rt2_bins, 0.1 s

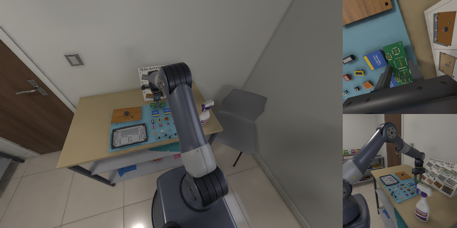R 631 81 50, 0 0 -100, 100 -9 0, 43. Base. Camera 16 135 676, 61 -16 -77, -25 -97 0

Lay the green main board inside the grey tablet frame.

0 118 141 129 128 126 130 170 128 128 128
